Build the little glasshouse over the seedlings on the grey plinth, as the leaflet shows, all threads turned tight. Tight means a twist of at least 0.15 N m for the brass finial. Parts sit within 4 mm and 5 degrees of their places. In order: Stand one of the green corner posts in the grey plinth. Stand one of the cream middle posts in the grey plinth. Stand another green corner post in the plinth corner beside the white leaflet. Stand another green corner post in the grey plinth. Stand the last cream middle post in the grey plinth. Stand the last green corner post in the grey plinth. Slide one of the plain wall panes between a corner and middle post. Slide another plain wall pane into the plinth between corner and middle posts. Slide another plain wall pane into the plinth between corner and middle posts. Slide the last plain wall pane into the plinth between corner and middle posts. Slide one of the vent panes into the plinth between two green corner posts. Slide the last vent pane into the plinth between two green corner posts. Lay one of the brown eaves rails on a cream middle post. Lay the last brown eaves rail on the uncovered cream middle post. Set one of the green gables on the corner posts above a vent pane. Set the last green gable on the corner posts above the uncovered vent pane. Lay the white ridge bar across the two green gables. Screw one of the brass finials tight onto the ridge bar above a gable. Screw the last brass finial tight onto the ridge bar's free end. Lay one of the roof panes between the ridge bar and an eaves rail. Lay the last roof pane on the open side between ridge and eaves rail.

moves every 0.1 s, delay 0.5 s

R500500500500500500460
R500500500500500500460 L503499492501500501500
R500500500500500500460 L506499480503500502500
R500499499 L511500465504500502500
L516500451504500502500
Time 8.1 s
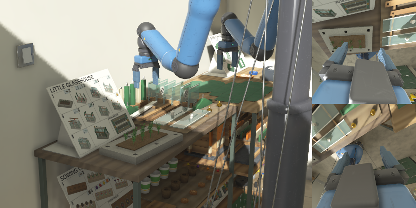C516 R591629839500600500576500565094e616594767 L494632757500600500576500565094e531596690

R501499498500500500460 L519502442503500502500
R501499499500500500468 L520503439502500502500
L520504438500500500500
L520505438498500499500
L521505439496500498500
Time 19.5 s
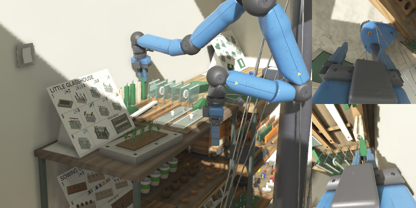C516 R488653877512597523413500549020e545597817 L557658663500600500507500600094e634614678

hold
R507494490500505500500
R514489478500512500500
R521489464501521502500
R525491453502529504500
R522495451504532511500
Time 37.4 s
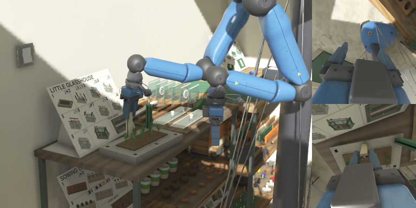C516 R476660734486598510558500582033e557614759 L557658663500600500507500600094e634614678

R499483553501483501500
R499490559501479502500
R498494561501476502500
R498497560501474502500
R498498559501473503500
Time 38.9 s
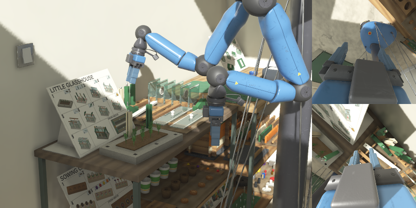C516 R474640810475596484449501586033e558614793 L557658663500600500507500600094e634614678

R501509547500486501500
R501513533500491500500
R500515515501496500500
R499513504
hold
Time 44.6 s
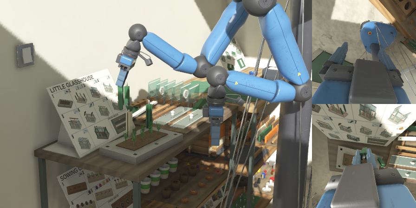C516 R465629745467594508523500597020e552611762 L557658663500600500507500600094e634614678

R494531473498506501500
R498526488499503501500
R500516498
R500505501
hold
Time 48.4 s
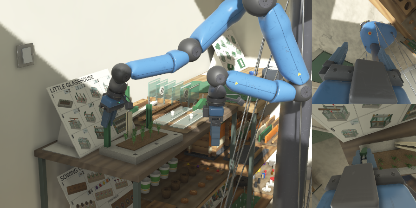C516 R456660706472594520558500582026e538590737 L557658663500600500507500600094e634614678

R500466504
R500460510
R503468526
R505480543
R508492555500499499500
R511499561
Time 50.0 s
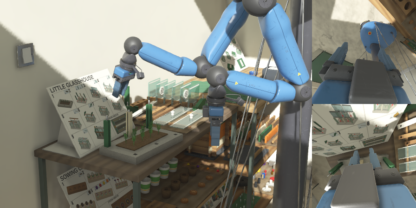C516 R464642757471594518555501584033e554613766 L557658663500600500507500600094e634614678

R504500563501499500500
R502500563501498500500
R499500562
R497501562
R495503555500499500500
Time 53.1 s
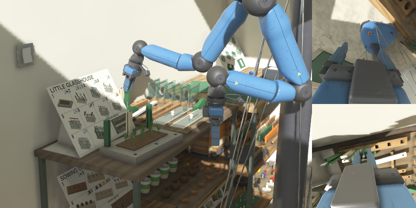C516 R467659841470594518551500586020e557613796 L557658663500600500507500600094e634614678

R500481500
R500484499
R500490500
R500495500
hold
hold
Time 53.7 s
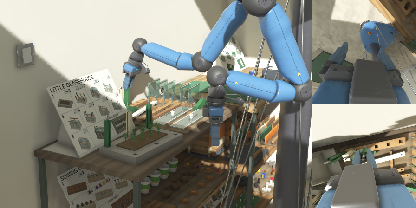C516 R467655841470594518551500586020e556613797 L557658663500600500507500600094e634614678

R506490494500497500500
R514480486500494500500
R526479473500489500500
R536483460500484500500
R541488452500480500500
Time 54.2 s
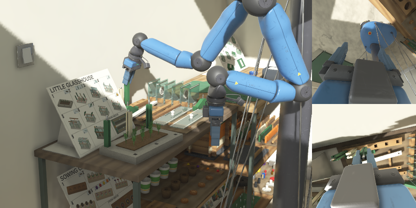C516 R467650840470594518551500586020e555612797 L557658663500600500507500600094e634614678

R542493448500477499500
R542497447499474499500
R541499446499472499500
R539500445500471499500
R538501444500471500500
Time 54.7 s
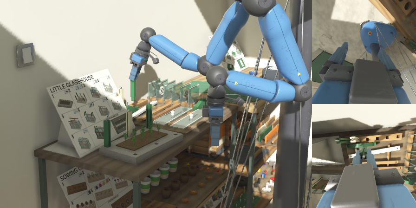C516 R478642829467594513536500593020e564618792 L557658663500600500507500600094e634614678

R538502443499470500500
R537503442499470499500
R534505440499472499500
R531506439499473500500
R528507438499475500500
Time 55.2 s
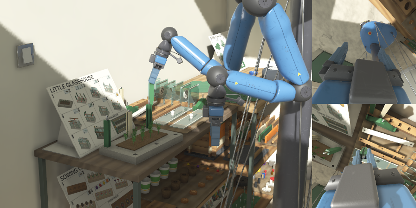C516 R502639797466594495483499598020e591625779 L557658663500600500507500600094e634614678

R523509439499478500500
R512512445499482500500
R502515455499487499500
R497519473499492499500
R496520489
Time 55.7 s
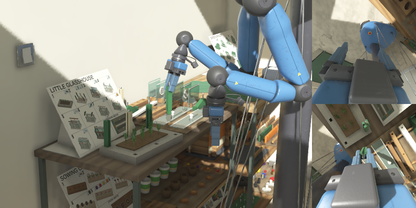C516 R520641768472594480439499579020e606625777 L557658663500600500507500600094e634614678

R498512497
R500504500500499501500
hold
hold
hold
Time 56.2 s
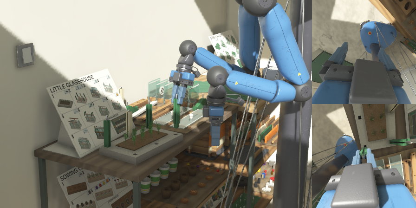C516 R525650742481594472418500558020e608625780 L557658663500600500507500600094e634614678

R500502499
R500504500500501499500
R500505500
R500505500500500500500
R501505500
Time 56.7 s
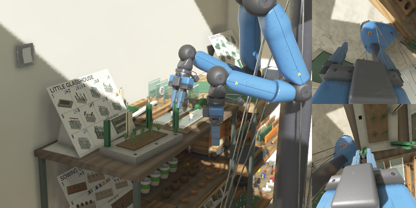C516 R525652742480594472418500557020e608625780 L557658663500600500507500600094e634614678

R500504500
R500504500
R500505500
R500505500
R500504500
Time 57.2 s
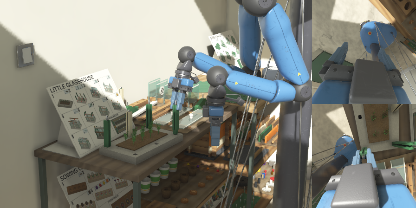C516 R525654742480594472418500557020e609625780 L557658663500600500507500600094e634614678

R500504500
R500505500
R500505500
R500504500
hold
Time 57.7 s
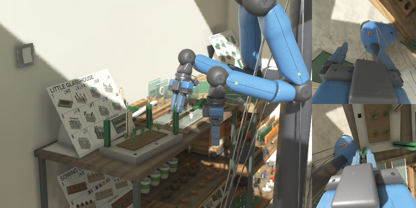C516 R525657742480594472418500557020e610625780 L557658663500600500507500600094e634614678

hold
R500500500
hold
hold
hold
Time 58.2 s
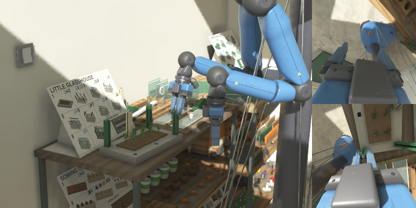C516 R525659742480594472418500557020e610625781 L557658663500600500507500600094e634614678

R500500500500500500513
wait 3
R500495500
R500484500
R501475501
R503472505
R502476515
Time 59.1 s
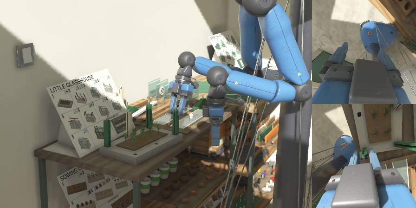C516 R525659742480594472418500558033e610625781 L557658663500600500507500600094e634614678

R495482531500499500500
R485488545
R475492552500499502500
R467495554500499504500
R463496554501500506500
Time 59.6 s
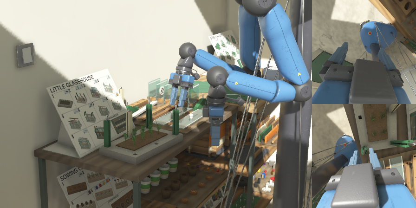C516 R526649744480594472418500557033e608625780 L557658663500600500507500600094e634614678

R461497553502500505500
R459498551502499503500
R458498550502499502500
R457499549502499500500
R456500548502498498500
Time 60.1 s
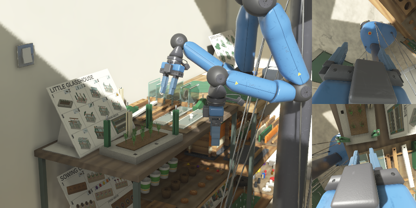C516 R511643772475592471417496556033e596625777 L557658663500600500507500600094e634614678

R456500547501497496500
R456501547500496495500
R455503545500496495500
R456504542500497497500
R461506536500499499500
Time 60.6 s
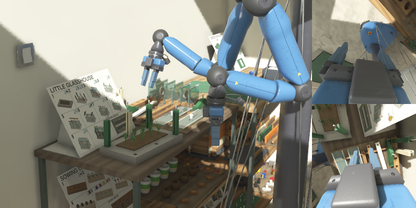C516 R491642797474592472416493554033e576622785 L557658663500600500507500600094e634614678

R469510528
R482513515
R493513505
R498508501
hold
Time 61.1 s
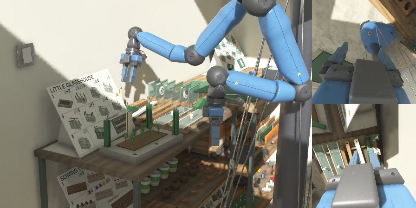C516 R465644823484594469412501548033e545603805 L557658663500600500507500600094e634614678

hold
hold
hold
R500507500500499500500
R501514501500498500500
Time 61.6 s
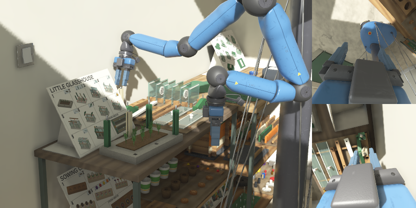C516 R461649827484594470413500549033e541598808 L557658663500600500507500600094e634614678

R501518501
R500518501
R500513500
R500508500
hold
hold
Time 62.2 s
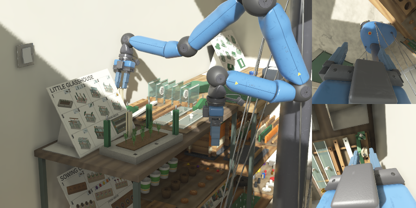C516 R461653828484594469412500547033e541598808 L557658663500600500507500600094e634614678

R500499500500500500468
R500500500
hold
hold
hold
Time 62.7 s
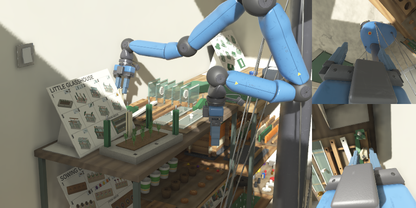C516 R461659828484594469412500547033e540597808 L557658663500600500507500600094e634614678

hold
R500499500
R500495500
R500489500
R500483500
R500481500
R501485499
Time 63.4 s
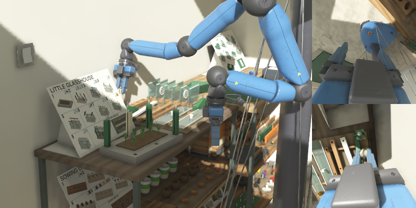C516 R461659828484594469412500547020e540597808 L557658663500600500507500600094e634614678

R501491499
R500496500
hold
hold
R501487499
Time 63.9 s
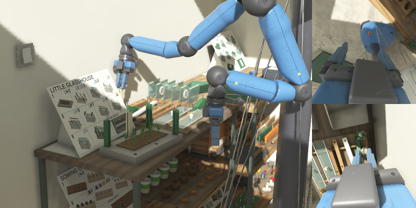C516 R460652828484594470412500547020e540598808 L557658663500600500507500600094e634614678

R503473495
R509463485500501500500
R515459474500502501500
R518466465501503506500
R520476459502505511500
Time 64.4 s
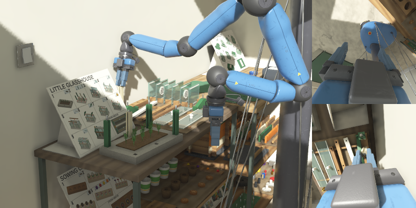C516 R461650828484594469412500547019e540598808 L557658663500600500507500600094e634614678

R522484453501505511500
R523488447500504509500
R523493443498503506500
R523496441497502503500
R523499440496501500500
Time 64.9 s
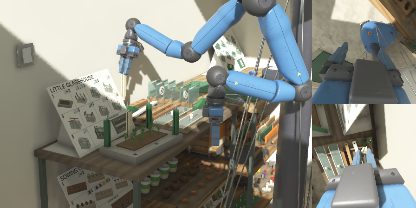C516 R466632818479593472414495550019e546605802 L557658663500600500507500600094e634614678

R523502440496501499500
R522503440496501498500
R522504439497500497500
R521506439498500495500
R520507440498500494500
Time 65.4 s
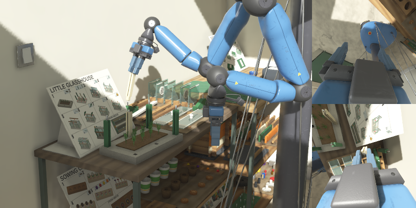C516 R480625785463589474419483557019e567620784 L557658663500600500507500600094e634614678

R520509440499499494500
R519511440500499493500
R519515442501499493500
R518520443502499493500
R515528452502499495500
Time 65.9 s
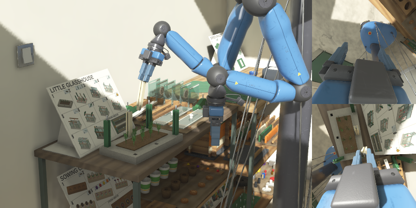C516 R491627756467590470420490559019e575622776 L557658663500600500507500600094e634614678

R512539465
R506547481
R502541494
R501532501
R498513501
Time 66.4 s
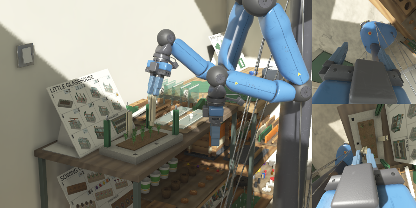C516 R501634724478593471418498558019e576622767 L557658663500600500507500600094e634614678

hold
hold
hold
hold
R500501500495501503500
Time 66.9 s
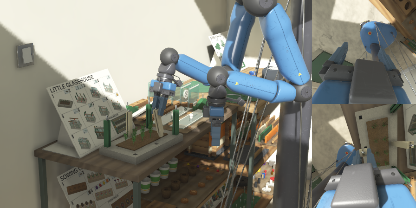C516 R505652713480594473418499557020e582624767 L557658663500600500507500600094e634614678

R500502501491501507500
R501501502489501508500
R501500501489501508500
R501500501489501508500
R501500501490501508500
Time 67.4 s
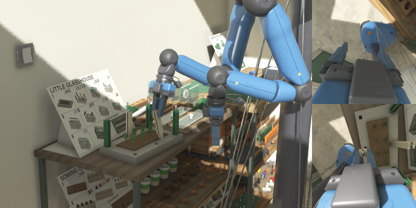C516 R505652713480594472418500557020e582623767 L557658663500600500507500600094e634614678

R500501500494500505500
R500500500498500502500
hold
R500500500
hold
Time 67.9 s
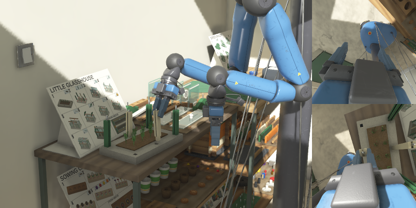C516 R505652714467583455419500559020e593625774 L557658663500600500507500600094e634614678

hold
R500501500
R499503500
R499505500
R500506500
R500506500
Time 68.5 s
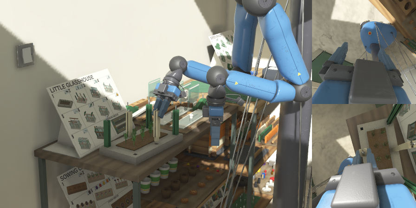C516 R505653714463579451419499559020e597626776 L557658663500600500507500600094e634614678

R500505500
R500504500
R500505500
R500506500
R500505500
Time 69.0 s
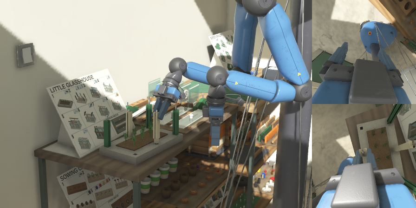C516 R505655714463579451419499559020e597626776 L557658663500600500507500600094e634614678

R500505500500499500500
R500505500
R500505500
R500505500
R500504500
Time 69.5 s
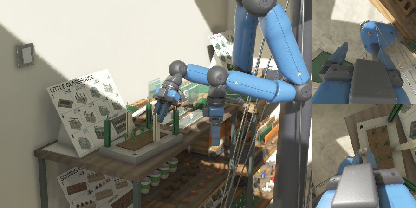C516 R505657714463579451419499559020e597626777 L557658663500600500507500600094e634614678

hold
hold
R500500500
hold
hold
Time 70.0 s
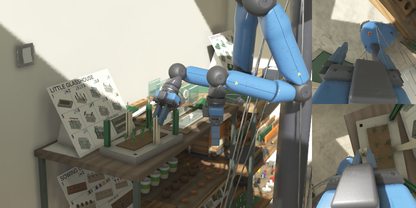C516 R505660714464579451419499558020e598626777 L557658663500600500507500600094e634614678

hold
hold
hold
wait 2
R500500500500500500512
hold
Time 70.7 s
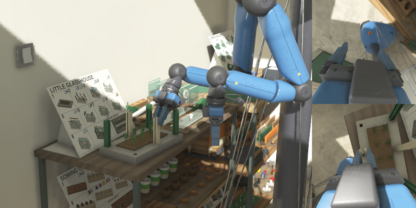C516 R505660714464579451419499558020e598626777 L557658663500600500507500600094e634614678

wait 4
R500497500
R500488500
R501479501500501500500
R503475504500502499500
R505475511501503499503
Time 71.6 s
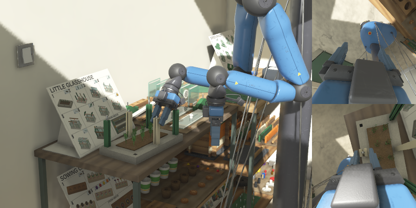C516 R505660714464579451419499558032e598626777 L557658663500600500507500600094e634614678

R503477528503507498500
R500482544504512496500
R492486555505516495500
R484488559506518494500
R478490559506521492500
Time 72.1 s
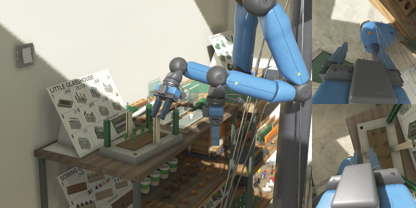C516 R506653715464579451420500560032e597626776 L557658663500600500507500600094e634614678

R475492559506523491500
R473493558506525490500
R472494557506526489500
R470495556504526488500
R469496555503526488500
